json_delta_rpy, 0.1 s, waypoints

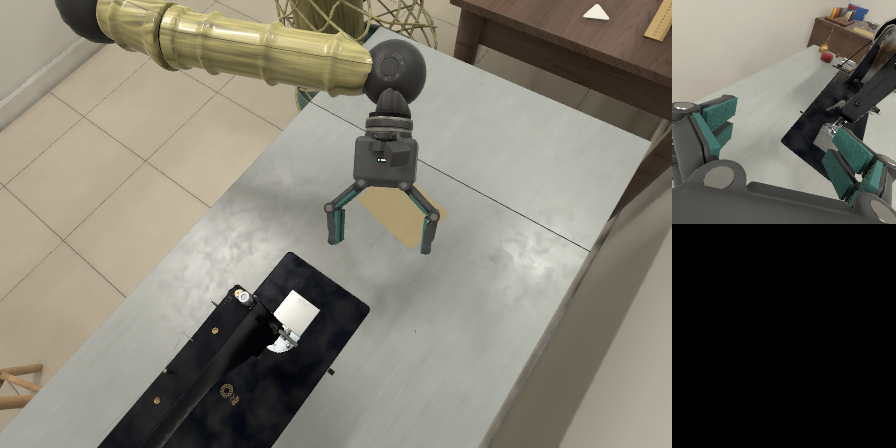R 630 -781 898, 41 -74 -53, -89 -46 -6, 112. Camera 768 -964 1450, -34 29 -90, 79 60 -11

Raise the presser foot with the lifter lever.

{"arm": {"position": {"x": 4.9, "y": -42.3, "z": -16.9}, "rotation": {"roll": 5.4, "pitch": 3.3, "yaw": -11.4}}}
